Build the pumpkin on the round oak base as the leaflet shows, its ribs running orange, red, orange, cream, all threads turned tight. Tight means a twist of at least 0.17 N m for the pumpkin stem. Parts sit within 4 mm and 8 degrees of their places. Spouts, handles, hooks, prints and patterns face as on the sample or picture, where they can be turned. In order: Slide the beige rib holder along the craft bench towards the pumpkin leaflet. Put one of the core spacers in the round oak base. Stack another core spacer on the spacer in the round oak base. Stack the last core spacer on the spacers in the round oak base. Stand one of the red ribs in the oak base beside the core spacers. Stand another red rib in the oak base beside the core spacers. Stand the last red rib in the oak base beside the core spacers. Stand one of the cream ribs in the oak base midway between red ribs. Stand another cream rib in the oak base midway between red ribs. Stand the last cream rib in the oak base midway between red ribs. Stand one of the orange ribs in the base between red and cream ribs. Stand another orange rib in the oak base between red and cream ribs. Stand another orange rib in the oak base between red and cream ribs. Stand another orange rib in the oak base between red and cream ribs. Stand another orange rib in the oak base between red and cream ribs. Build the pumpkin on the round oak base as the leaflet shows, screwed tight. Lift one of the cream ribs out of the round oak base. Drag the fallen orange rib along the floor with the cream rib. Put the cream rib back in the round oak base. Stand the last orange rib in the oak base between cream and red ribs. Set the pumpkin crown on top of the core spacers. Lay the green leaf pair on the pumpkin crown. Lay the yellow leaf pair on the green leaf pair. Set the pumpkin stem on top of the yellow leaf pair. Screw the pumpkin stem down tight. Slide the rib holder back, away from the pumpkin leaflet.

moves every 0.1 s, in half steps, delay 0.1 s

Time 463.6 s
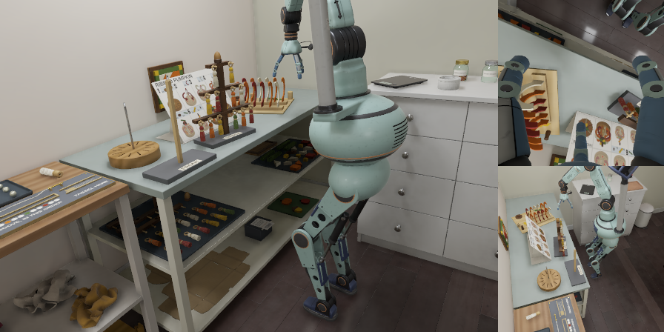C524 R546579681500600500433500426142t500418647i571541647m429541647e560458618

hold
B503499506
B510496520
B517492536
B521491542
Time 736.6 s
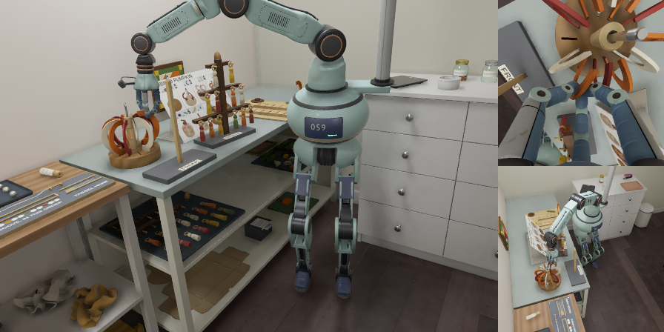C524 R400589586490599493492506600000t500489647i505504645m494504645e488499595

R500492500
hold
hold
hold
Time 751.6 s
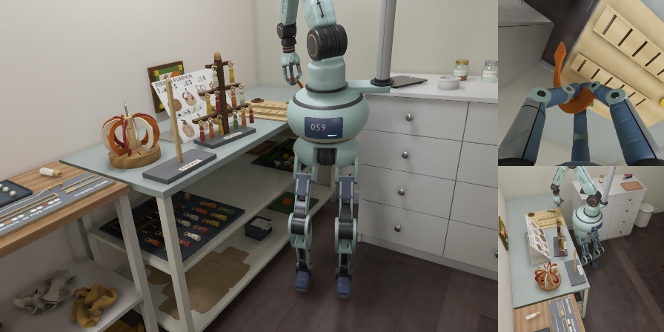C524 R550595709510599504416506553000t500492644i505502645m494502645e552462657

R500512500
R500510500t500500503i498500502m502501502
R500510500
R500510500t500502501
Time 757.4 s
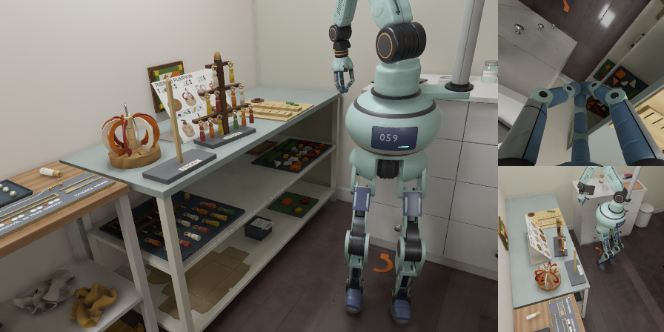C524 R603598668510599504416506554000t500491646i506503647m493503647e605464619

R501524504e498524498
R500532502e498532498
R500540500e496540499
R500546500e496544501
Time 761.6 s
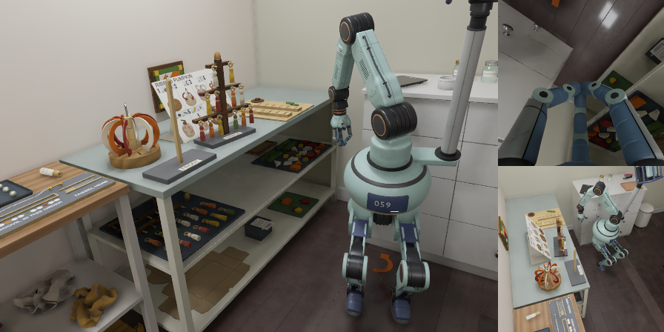C524 R603662668510599504416506554000t500491647i506503647m493503647e600531616

R500452500e504452501
R500446500t500503498e504448499
R500452500e503450504
R500460500e502456510
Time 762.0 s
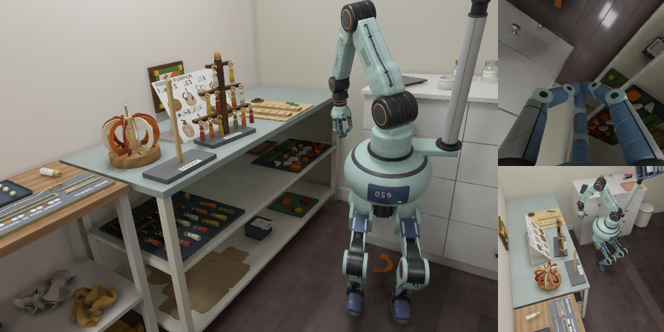C524 R603650668510599504416506554000t500491646i506503647m493503647e601518616

R500462500e502456510
R500460498e502456508
R500458498e503454506
R500460500e502456508
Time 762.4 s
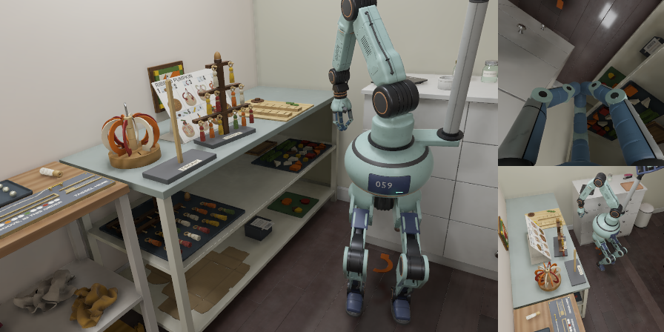C524 R603643668510599504416506554000t500491646i506503647m493502647e602510617

R500458500e503456506
R500460498e503458506
R500460498e503458504
R500460500e503460504
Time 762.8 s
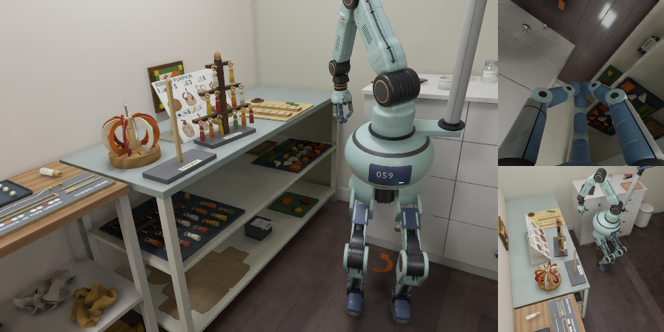C524 R603634668510599504416506554000t500491646i506503647m493502647e602500618

R500462500e503462504
R500460498e502460502
R500458498e502458500
R500458500e502460500
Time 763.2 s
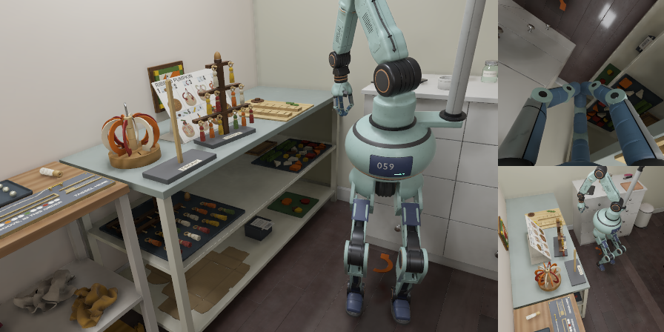C524 R603625668510599504416506554000t500491646i506503647m493502647e603491618

R500462500e502462502
R500458500e502460498
R500458500e502460498
R500458498e502460498
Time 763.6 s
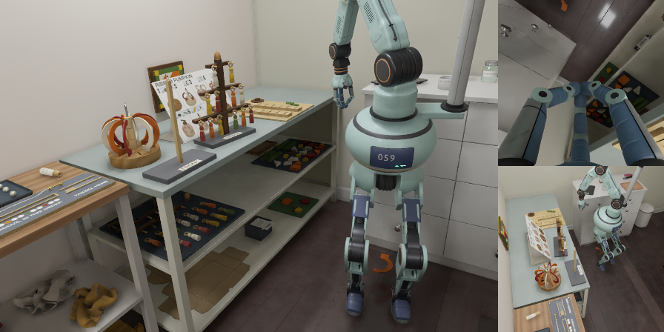C524 R603615668510599504416506554000t500491646i506503647m493502647e603482618

R500460498e502460500
R500460500e502460500
R500458500e504460499
R500458500e504460499
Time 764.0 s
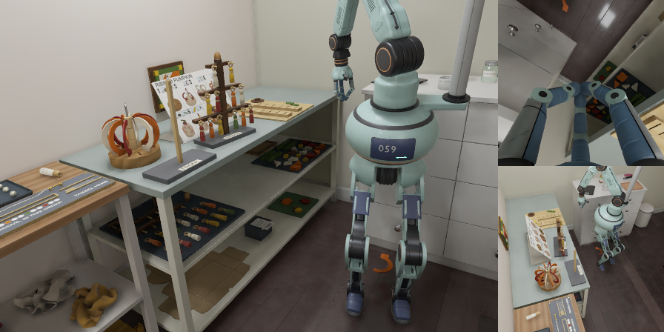C524 R603607668510599504416506554000t500491646i506503647m493502647e604474618

R500464500e503462504
R500472500e502468510
R498482502e502478508
R500490502e501490504
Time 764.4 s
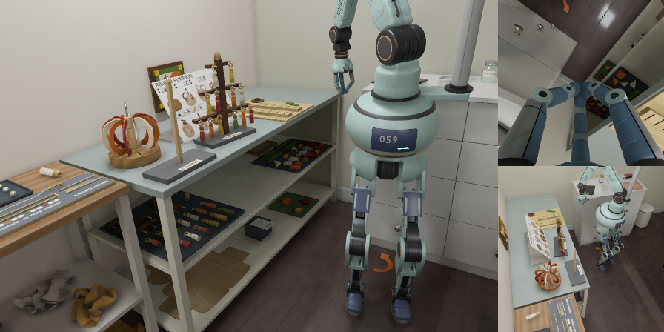C524 R603599668510599504416506554000t500491646i506503647m493502647e604465618

hold
R500498502
hold
hold
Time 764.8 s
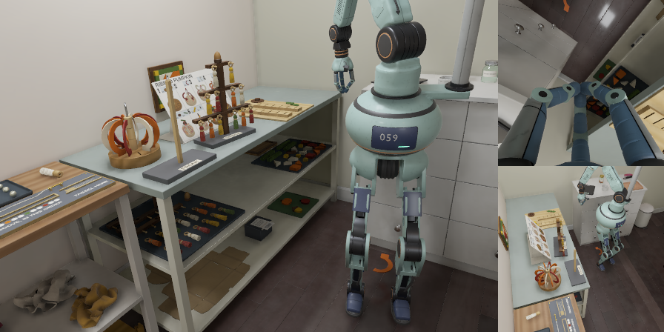C524 R603599668510599504416506554000t500491646i506503647m493502647e605464619

hold
R500500500 B500499500
B501496500
B503492500
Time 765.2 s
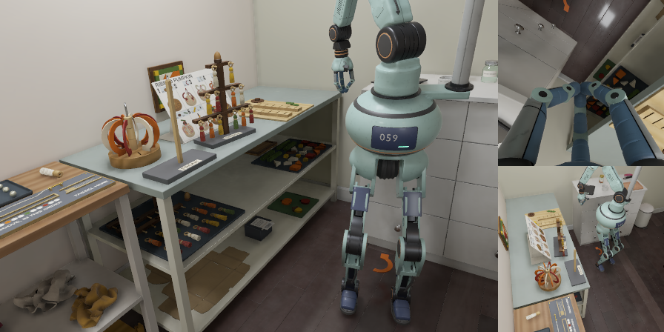C524 R603599668510599504416506554000t500491646i506503647m493502647e604464619

B504487500
B505483500
B506480500
B508477500
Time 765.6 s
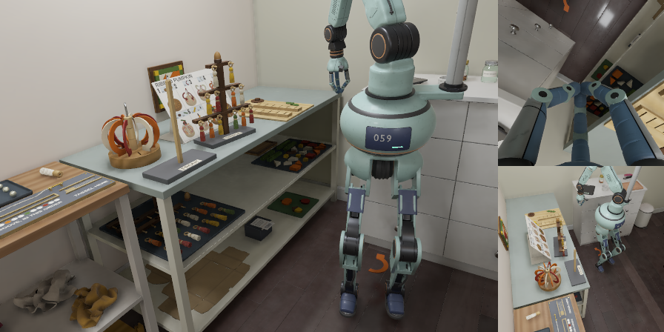C524 R597599668510599504416506554000t500491646i506503647m493502647e599464619

B509473500
B509470500
B510468499
B511467499
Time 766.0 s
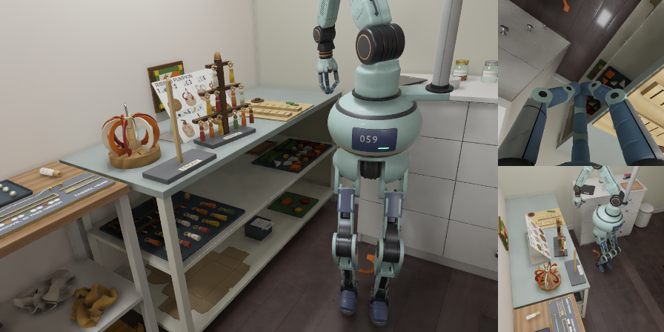C524 R584598668510599504416506554000t500491646i506503647m493502647e587464619

B512465500
B512463500
B512462500
B512462500
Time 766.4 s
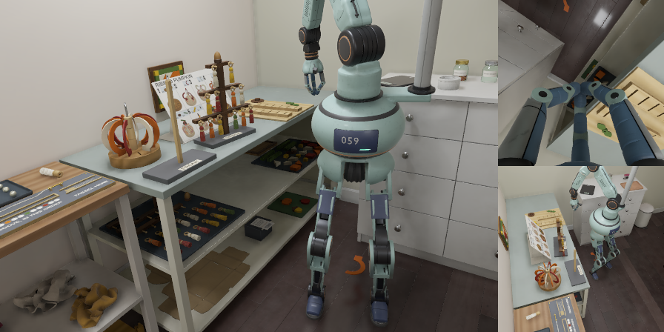C524 R568598667510599504416506554000t500491646i506503647m493502647e572464618

B512462500
B512462499
B512463499
B511465500
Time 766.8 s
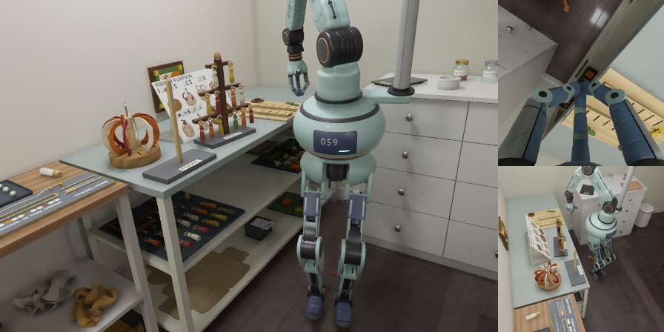C524 R548599667510599504416506554000t500491646i506503647m493502647e550464618

B511466500
B510468500
B509471500
B508473500
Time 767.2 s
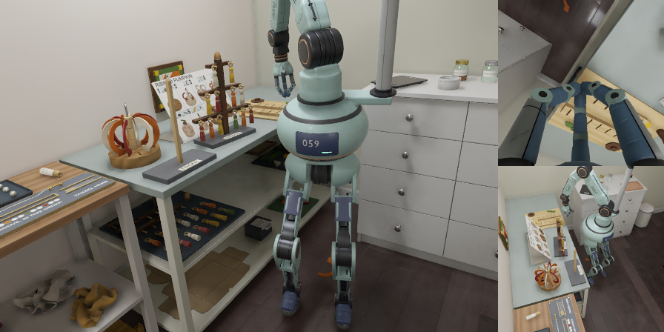C524 R534598667510599504416506554000t500491646i506503647m493502647e535464617

B508477500
B507480500
B505484500
B504487499
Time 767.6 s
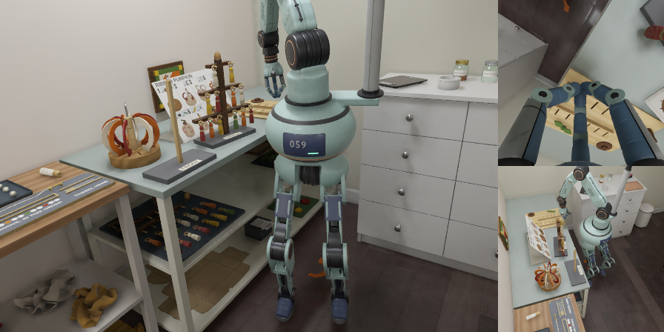C524 R524598666510599504416506554000t500491646i506503647m493502647e526464617

B503491500
B501495500
hold
hold
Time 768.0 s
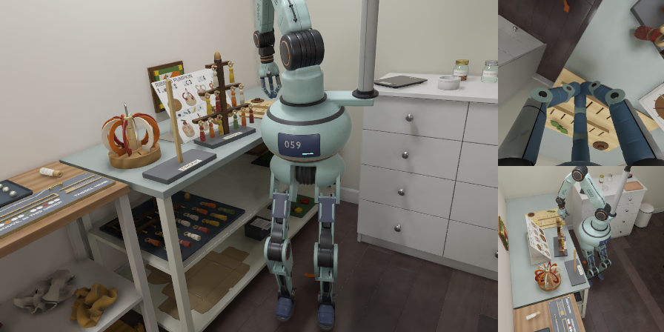C524 R522598667510599504416506554000t500491646i506503647m493502647e523464617

hold
hold
hold
R489488506498496500500t500502499i497497498m504498498
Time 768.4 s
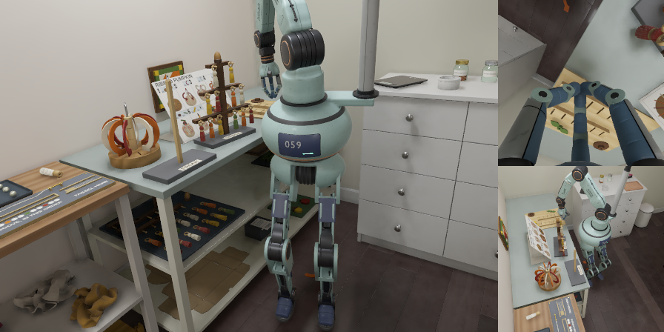C524 R522598667510599504416506554000t500491646i506503647m493502647e523464617

R474474513496492501500t500497500i503501499m497501499
R455456521496486501500t500491500i510505500m491505500
R440440526494480501500t500489500i512506500m489506500
R426432526492476502500i509505501m491506501
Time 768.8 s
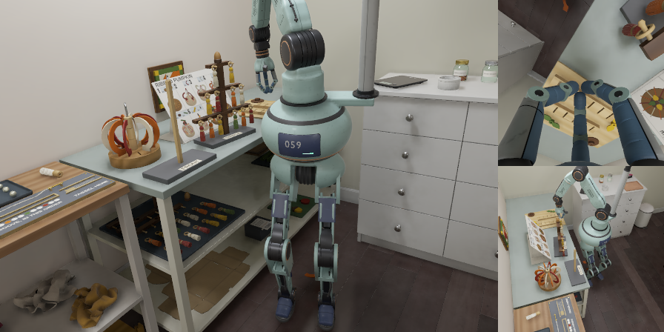C524 R513589671509600502411508545015t500483646i514506646m487506646e521462614

R419432524490474502500t500497500
R413432515490472502500m499502500
R412434507492472502500i500501500
R409438495493470503500
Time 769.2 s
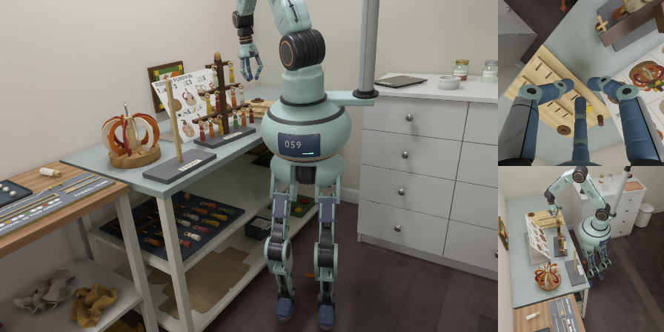C524 R497576674509600497404509528024t500480646i518508647m482509647e516462611

R408442485493470503500
R405448473493470503500i499501499m501500500
R406454465493470505500
R408462455495468505500i499500500
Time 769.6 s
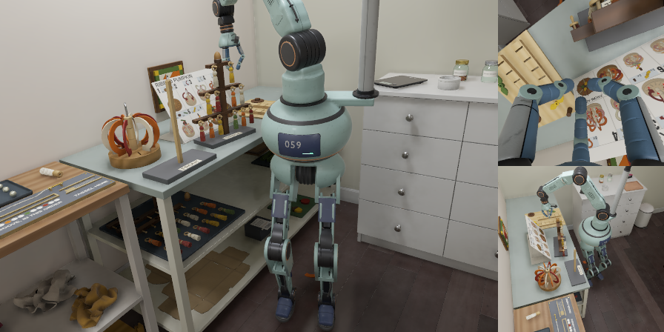C524 R474563668507600494400508502023t500480646i517510646m483510646e508462605

R410466444497468505500
R412472435497470507500
R415478431497470507500
R421484426499470506500
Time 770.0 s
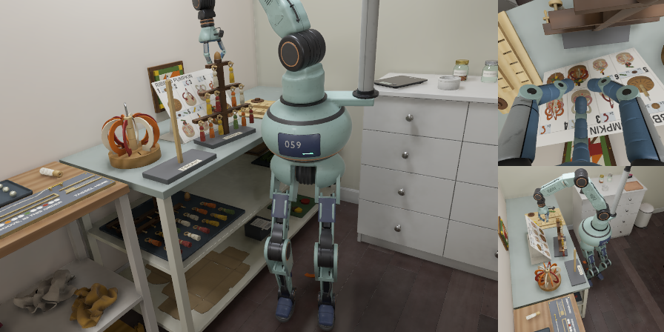C524 R457557657506600493402504482022t500480646i516509647m484510646e504462600

R422486421502468508500
R427490418502470508500
R429494414503470507500
R430498414505470507500
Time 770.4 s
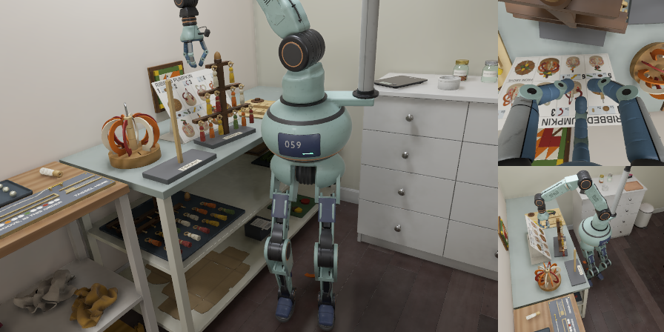C524 R438554637502600497410500457022t500480646i516509647m484510646e499460588

R434500411506468509500
R436506408506468509500
R439510406507470507500
R440514408507472507500
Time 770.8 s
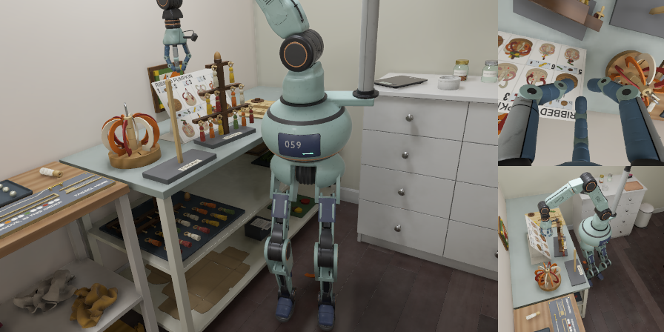C524 R426555620498600501421499439022t500480646i516509647m484510646e497460580

R442518407507472507500
R443526407507474507500
R445532407509474506500
R448538408509476504500
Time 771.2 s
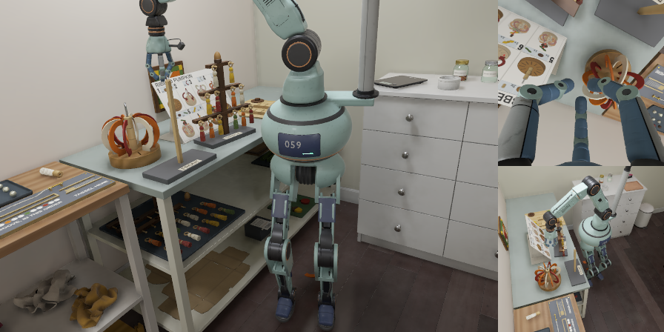C524 R413560600493599507435500424022t500480646i516509647m484510646e492461571

R448546410507478505500
R452554418505480505500
R457562425505482503500
R464566440504486501500
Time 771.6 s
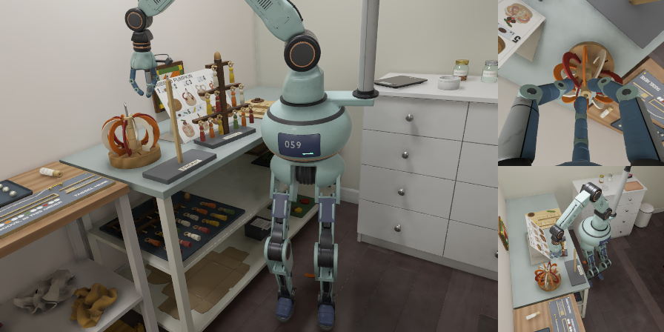C524 R402570581489599511448504415022t500480646i516509647m484510646e485466563

R474562458504490501500
R486552478
R495538493
R498520500
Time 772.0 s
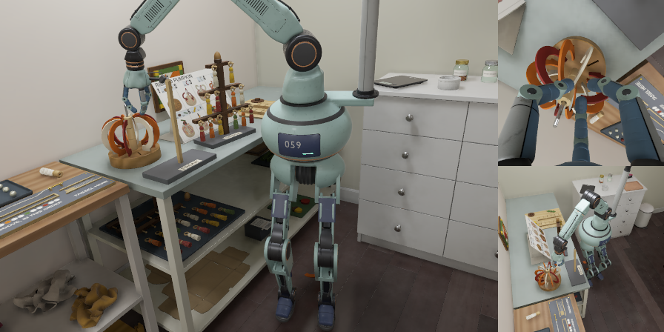C524 R397583573488598513453506412022t500480646i516509647m484510646e476474559

hold
hold
hold
R505510503498498502500t500497500i504502500m496502500
R507524505496498503500
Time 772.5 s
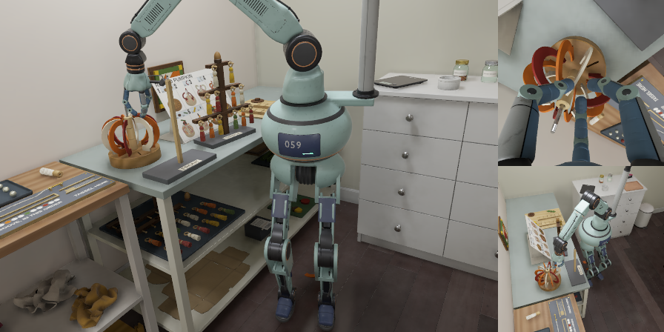C524 R397584574487598513453505412022t500480646i516509647m484510646e476475559

R505534505496500503500
R501536504
R500532502
R500524502
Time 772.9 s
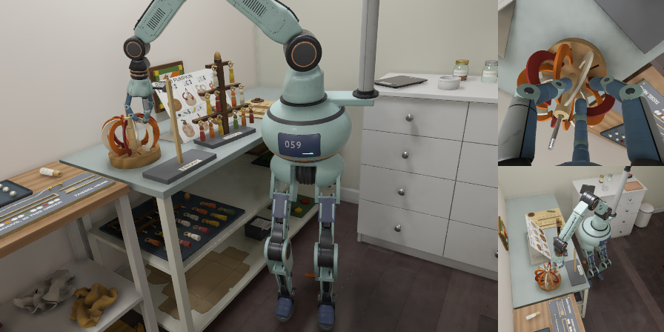C524 R397591575486598511454503411030t500477646i520511647m480512646e474477560

R500512500
hold
R500500500
Rt500504500i495498500m504498500
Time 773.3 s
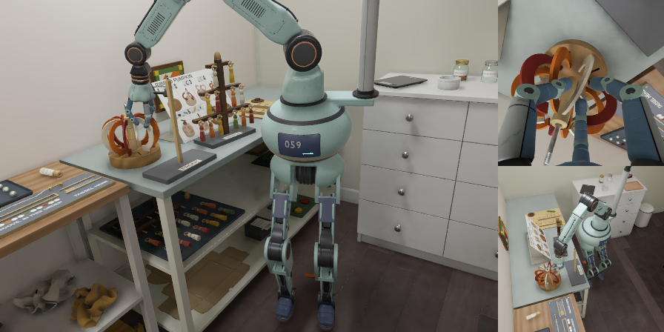C524 R397594575485598511454503411030t500477646i520511647m480512646e473478560

hold
Rt500504500i495497500m504498500
Rt500504500i495497500m504498500
Rt500504500i495497500m504498500
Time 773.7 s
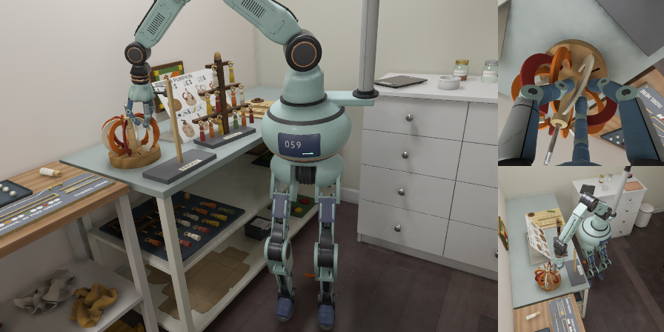C524 R397594575485598511454503411019t500482646i515509647m484509646e473478560

Rt500504500i495497500m504498500
Rt500504500i495497500m504497500
Rt500504500i495497499m504497500
Rt500504500i495497499m504497500
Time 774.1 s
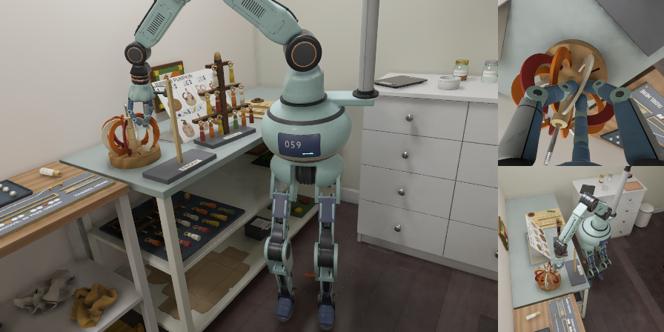C524 R397594575485598511454503411010t500487646i510506647m488507647e473478560

Rt500499500i495497499m505497500
Ri495496500m505497500
Rt500502499i499498499m502499499
Rt500510496i492495495m507496495
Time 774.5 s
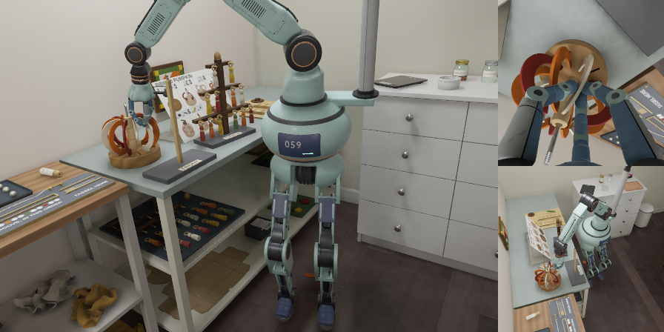C524 R397594575485598511454503411005t500486647i506504648m492505648e473478560

Rt500516492i485490488m515491489
Rt500519490i480487484m520488485
Rm518488486
R500498500
R500492500
